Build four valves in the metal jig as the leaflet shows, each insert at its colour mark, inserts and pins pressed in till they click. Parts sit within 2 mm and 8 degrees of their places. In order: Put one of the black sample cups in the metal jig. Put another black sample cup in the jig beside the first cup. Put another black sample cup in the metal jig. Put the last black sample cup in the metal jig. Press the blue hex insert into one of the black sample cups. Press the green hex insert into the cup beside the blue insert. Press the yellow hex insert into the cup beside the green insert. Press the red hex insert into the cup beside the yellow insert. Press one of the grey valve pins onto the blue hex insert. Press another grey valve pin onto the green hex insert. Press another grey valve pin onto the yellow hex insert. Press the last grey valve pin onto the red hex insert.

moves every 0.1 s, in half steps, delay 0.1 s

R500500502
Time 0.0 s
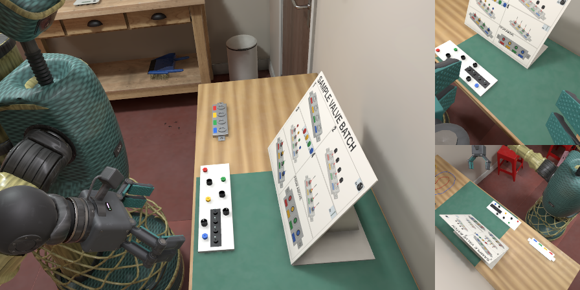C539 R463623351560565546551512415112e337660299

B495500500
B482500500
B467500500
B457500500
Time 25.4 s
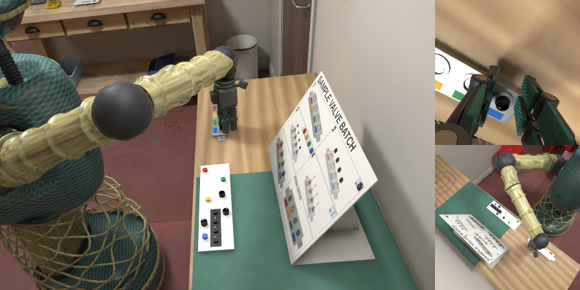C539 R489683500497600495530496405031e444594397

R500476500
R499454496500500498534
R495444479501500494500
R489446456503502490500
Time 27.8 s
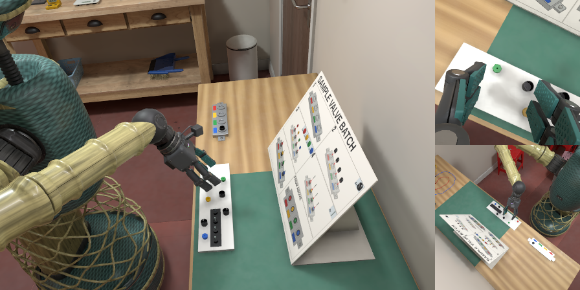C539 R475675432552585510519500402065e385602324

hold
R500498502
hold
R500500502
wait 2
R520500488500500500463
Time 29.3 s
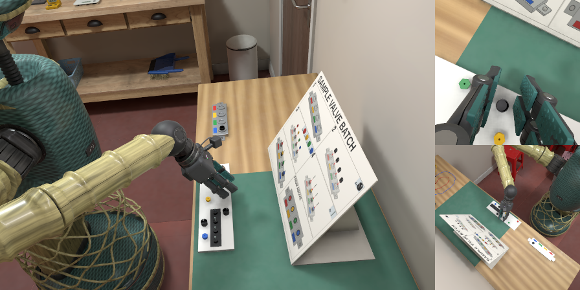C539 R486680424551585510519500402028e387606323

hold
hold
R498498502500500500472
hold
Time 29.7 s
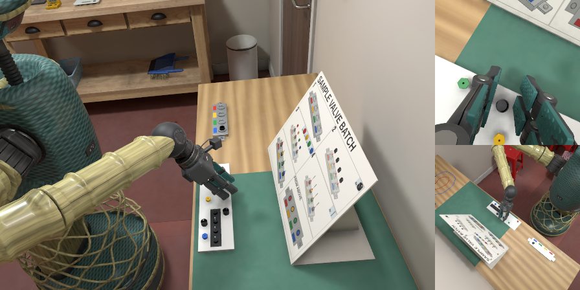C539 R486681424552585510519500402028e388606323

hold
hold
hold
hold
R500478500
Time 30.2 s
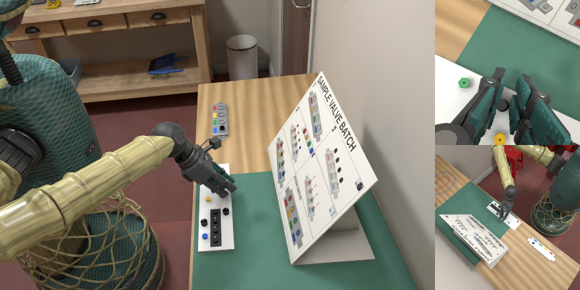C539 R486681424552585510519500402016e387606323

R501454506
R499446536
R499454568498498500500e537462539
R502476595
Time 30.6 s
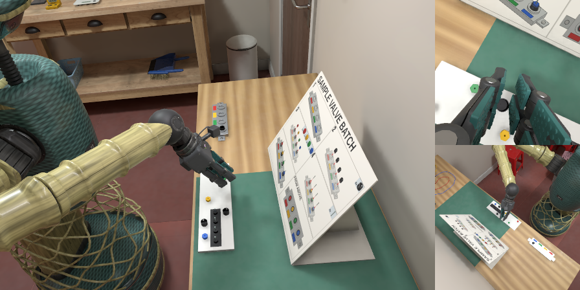C539 R486672429552585510519500402016e387602325

R503494605500498500500
R501500607502496498500
R500500609
R500500609500496500500e571472577
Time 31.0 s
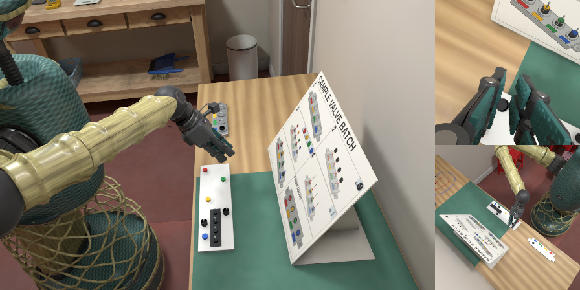C539 R486670451552585511521500402016e402593339

R500500611500496500500
R500502609
R501500607502496500500
R500502609
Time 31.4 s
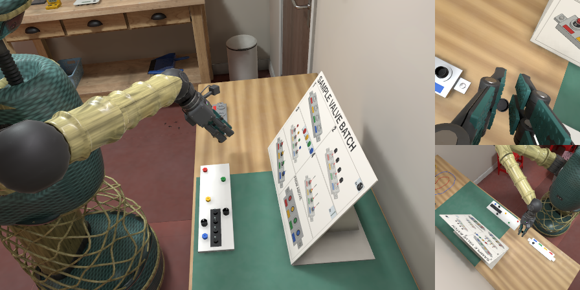C539 R486670475551585512523500403016e416586358

R500500609500496498500
R498500609500496498500e551490591
R499502605
R501514591502498500500
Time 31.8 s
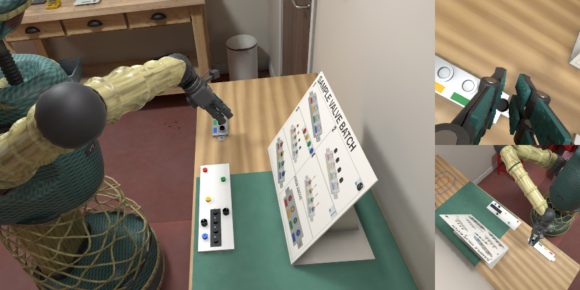C539 R486671499551585513525499403016e428582378

R501526575
R501532542
R500530514
R498518500
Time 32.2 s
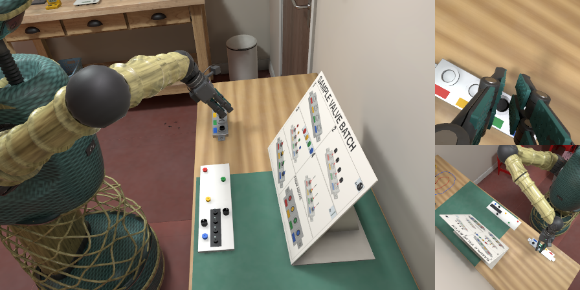C539 R486676512551585513526500403016e436583393

R498506498500498500500
hold
hold
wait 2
R500500498
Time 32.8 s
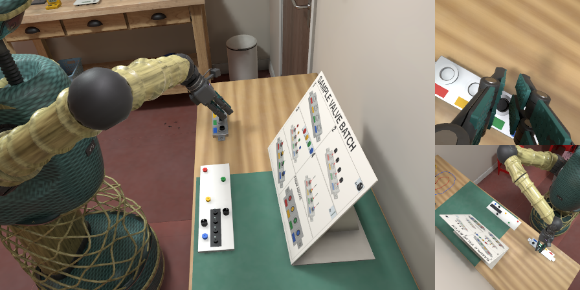C539 R486678512551585514526500404016e436584394

hold
hold
hold
R500506500
R500512500
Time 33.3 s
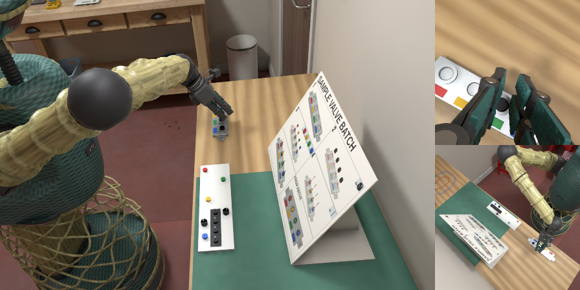C539 R486678511551585514526500404016e436584393

R500514500
R500510500
hold
hold
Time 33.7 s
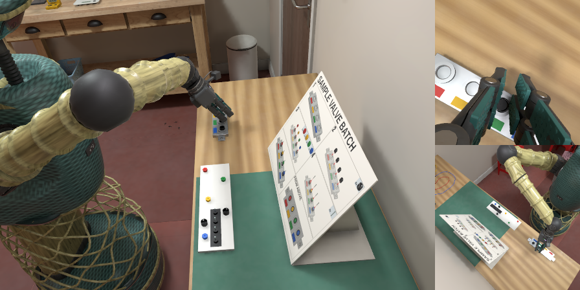C539 R486680511551585514526500404016e437585394

hold
R500502500500500500515
hold
hold
hold
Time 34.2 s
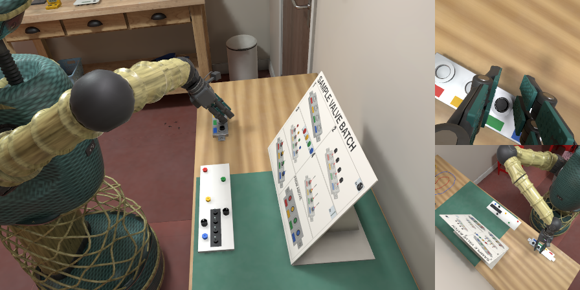C539 R486680511551585514526500404032e437585393

R500494502
R500476502
R499458496500502500500
R499454474500508500500
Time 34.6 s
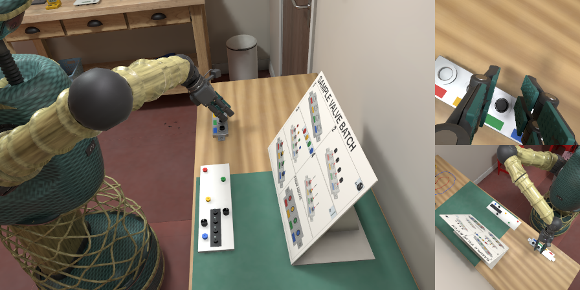C539 R486677511551585514526500404031e436585393

R501462448500514500500
R502478422500520500500
R502494402500526500500
R503500394500530500500e466500437
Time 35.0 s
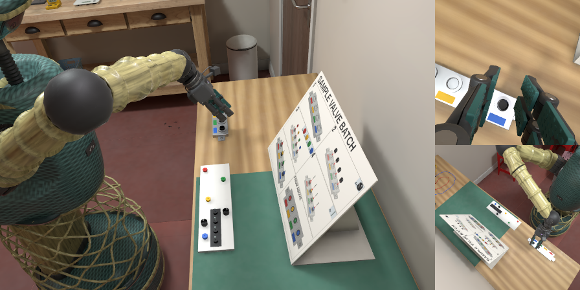C539 R487670498553585508514500401031e430580385

R503500392500530500500e464502437
R503502392498530502500e463500441
R502500391498532500500e461500443
R501500393498532500500
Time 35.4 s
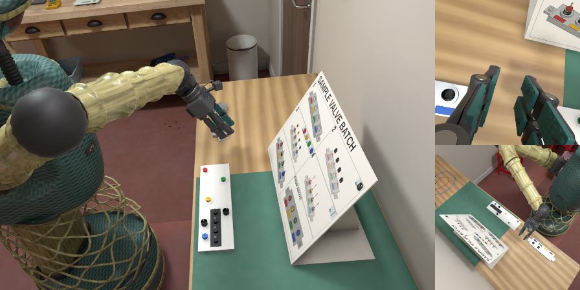C539 R487670475553585496492500400031e422580371

R502500391498530500500
R502502391500530502500
R501502393500530502500
R501500393498532500500
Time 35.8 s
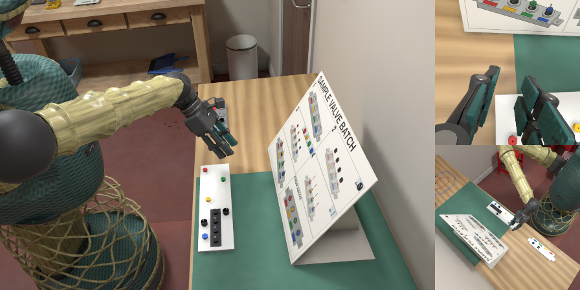C539 R488671451550585485470501404031e412581358

R501500393498532500500e460512451
R501500393498530500500e460516451
R502500391498530500500e458516452
R499500393498530500500
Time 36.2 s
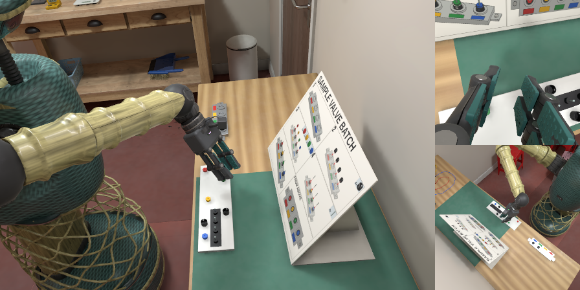C539 R488671428546585474450501414031e403584347

R501502399500530500500
R500508417500524502500
R501516444498518502500
R501524472
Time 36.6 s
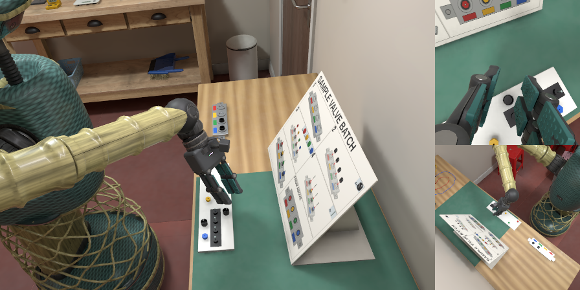C539 R488672408540585466434501425031e394588338

R501526490498504500500
R500518496
hold
hold
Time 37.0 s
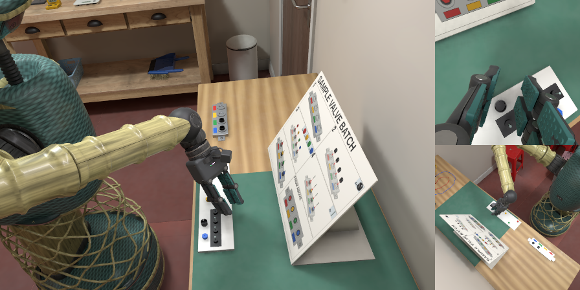C539 R488676405539585464432500427031e395590337

hold
hold
R498514502
R498526502
R500524502
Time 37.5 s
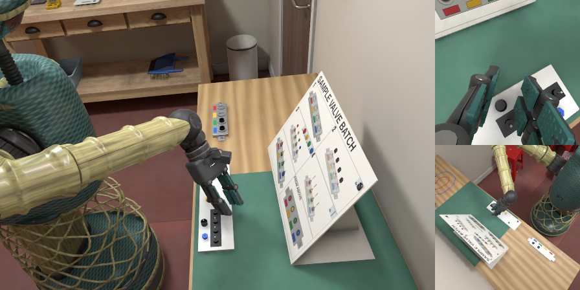C539 R488678406539585464432500427031e395590337

R500512502
hold
hold
R500500500500500500469
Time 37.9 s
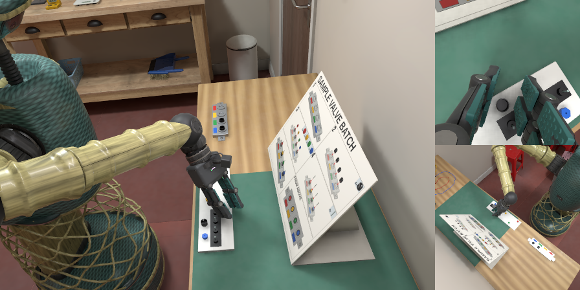C539 R488681406539585464432500427031e397591337

hold
hold
hold
hold
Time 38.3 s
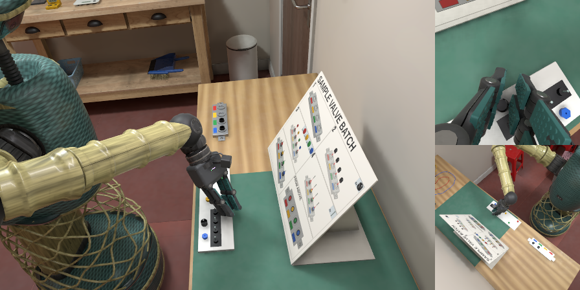C539 R488681406539585464432500427016e397591337

hold
R500474500
R500450504500498500500
R499446522500492500500e489484505
R499458542500486500500e501486510
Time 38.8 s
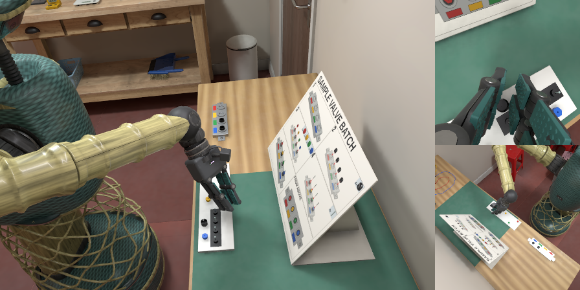C539 R488674406539585465433500426016e395589337

R502476561500476500500e510488515
R501492573500466500500
R500502579500462500500
R502502583500460500500
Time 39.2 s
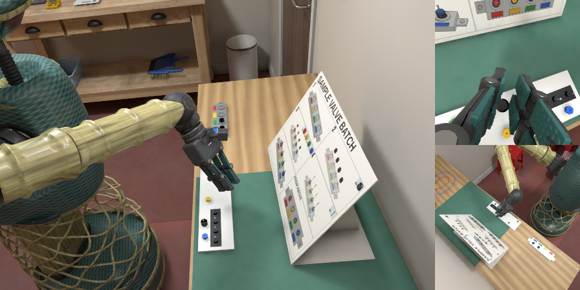C539 R488670420545585473449499414016e396586340

R499500587500460500500
R499500589502460500500
R499502587502460500500
R501502585502460500500e528508518
